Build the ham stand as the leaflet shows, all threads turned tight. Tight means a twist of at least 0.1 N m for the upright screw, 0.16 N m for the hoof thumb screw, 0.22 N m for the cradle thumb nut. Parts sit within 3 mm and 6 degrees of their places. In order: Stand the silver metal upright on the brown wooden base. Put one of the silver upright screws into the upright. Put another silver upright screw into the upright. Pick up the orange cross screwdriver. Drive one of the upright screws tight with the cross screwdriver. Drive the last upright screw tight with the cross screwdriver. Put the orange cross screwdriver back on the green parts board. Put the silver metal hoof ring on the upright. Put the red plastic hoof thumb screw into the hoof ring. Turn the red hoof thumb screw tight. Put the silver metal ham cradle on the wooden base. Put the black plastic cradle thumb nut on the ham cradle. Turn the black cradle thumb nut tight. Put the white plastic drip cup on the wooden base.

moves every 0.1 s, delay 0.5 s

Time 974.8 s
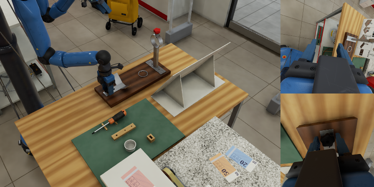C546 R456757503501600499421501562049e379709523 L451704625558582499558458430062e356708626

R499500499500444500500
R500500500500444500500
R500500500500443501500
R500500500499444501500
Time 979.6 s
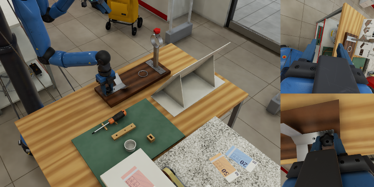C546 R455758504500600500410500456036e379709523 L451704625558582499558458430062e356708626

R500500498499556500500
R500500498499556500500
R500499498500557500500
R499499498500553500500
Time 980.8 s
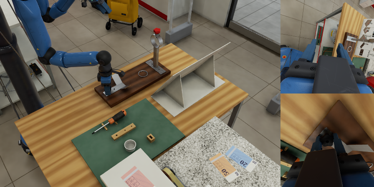C546 R456758503500600500500500600036e380709523 L451704625558582499558458430062e356708626

hold
R499500500500500500500
R500500500500496500500
R500500500500476500500
R500500500500454500500
R500500500500445500500
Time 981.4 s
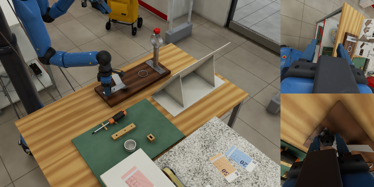C546 R456758503500600499500501600048e379709523 L451704625558582499558458430062e356708626

R500499501500444500500
R499499501500444500500
R499500500500444500500
R499500500500444500500
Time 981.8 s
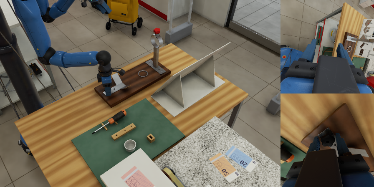C546 R456758503500600500464500593048e379709523 L451704625558582499558458430062e356708626

R499500500500444500500
R499500500500444500500
R499500499500444500500
R500500499500444500500
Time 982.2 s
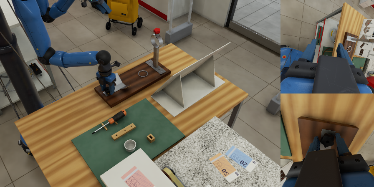C546 R456758503500600500406500533048e379709523 L451704625558582499558458430062e356708626

R500500500500444500500
R500500500499444500500
R499499499499444500500
R500499499500444501500
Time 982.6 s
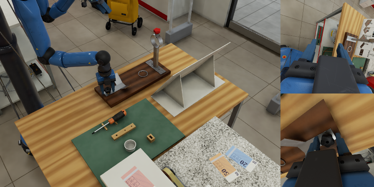C546 R456758503501600500414501449048e379709523 L451704625558582499558458430062e356708626

R500500500500444501500
R500500500500444500500
R500500500500444500500
R501500500500444500500
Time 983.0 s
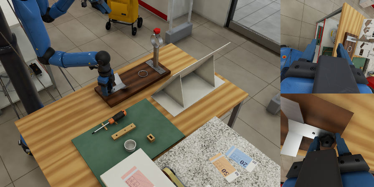C546 R456758503501600500483500401048e379709523 L451704625558582499558458430062e356708626

R501499500500444500500
R500499499500443500500
R500500499500443500500
R501500500500444500500
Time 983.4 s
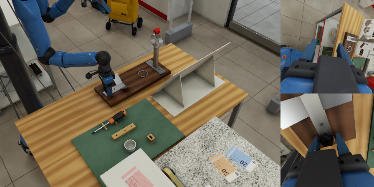C546 R456758503500600500564500424048e379709523 L451704625558582499558458430062e356708626

R501499501500444499460
R500499501500444499460
R500500500499448500460
R500500500499468500500
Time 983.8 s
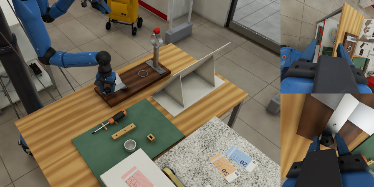C546 R456758502499600500600501500048e380709523 L451704625558582499558458430062e356708626

R500500500500489500500
hold
hold
R500500500500501500463
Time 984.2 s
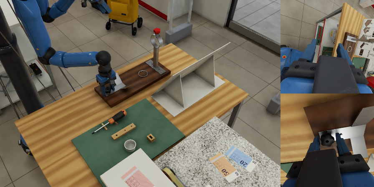C546 R456758503500600499566500575048e379709523 L451704625558582499558458430062e356708626

hold
R500500500500500500500
hold
hold
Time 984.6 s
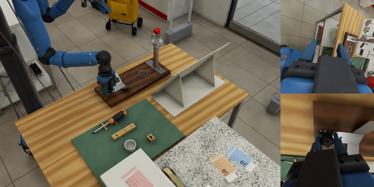C546 R456758503500600499559500581036e379709523 L451704625558582499558458430062e356708626

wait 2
R499500499500524500500
R499500499500548500500
R499500499500556500500
R499500500500556500500
R500500500500556500500
R500500500500556500500
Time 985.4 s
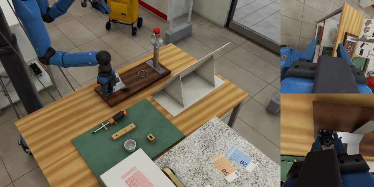C546 R456758503500600499563500578036e379709523 L451704625558582499558458430062e356708626

R500500500500556499500
R500500500500556499500
R501500500500556499500
R501500500500556499500
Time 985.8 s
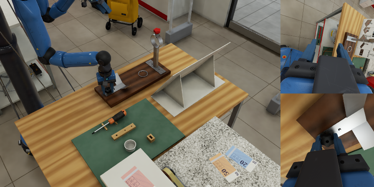C546 R456758503500600500600500503036e379709523 L451704625558582499558458430062e356708626

R501500500500557499500
R501500500500556499500
R501500500500556499500
R502500499500556499500
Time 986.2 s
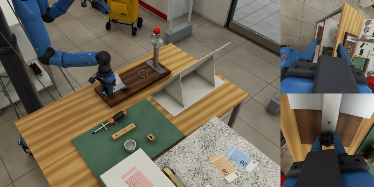C546 R455758503499600500567500426036e379709523 L451704625558582499558458430062e356708626

R502500499499556499500
R502500499499557499500
R502500499499557500500
R501500498500556500500
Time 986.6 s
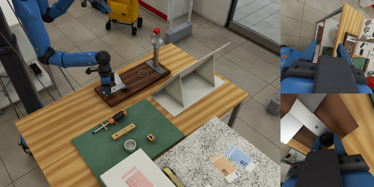C546 R455758503500600500487500401036e379709523 L451704625558582499558458430062e356708626

R501500498499556500500
R501500498499556500500
R501500498500556500500
R501500498500557500500
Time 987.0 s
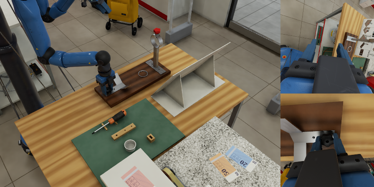C546 R455758504500600500415500447036e379709523 L451704625558582499558458430062e356708626

R500500498500557500500
R500500498500556500500
R500500498500556500500
R500500498500552500500
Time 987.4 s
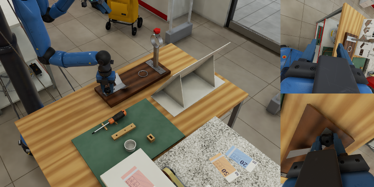C546 R456758504500600500404500530036e379709523 L451704625558582499558458430062e356708626

R499500498500533500500
hold
hold
hold
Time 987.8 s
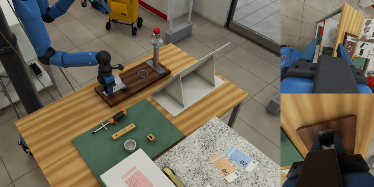C546 R456758503500600500461500592036e379709523 L451704625558582499558458430062e356708626

R499499499500500500514
R499499499500500500512
hold
hold
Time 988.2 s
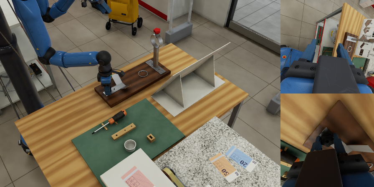C546 R456758503500600500500500600036e379709523 L451704625558582499558458430062e356708626

hold
hold
R500500501500487500500
R500500501500463500500
R500500500500448500500
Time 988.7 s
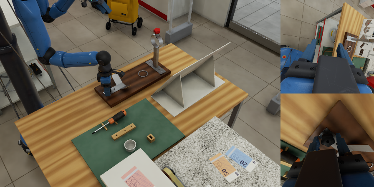C546 R456758503500600500500500600048e379709523 L451704625558582499558458430062e356708626

R499500500500444500500
R499500500500443500500
R500500500499443500500
R500500500499444500500
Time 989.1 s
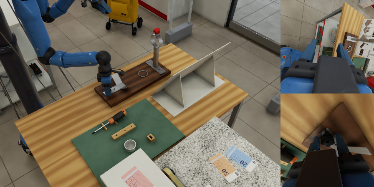C546 R456758503500600500474500597048e379709523 L451704625558582499558458430062e356708626

R499500500500443500500
R499499500500443501500
R499499500500444501500
R499500500500444500500
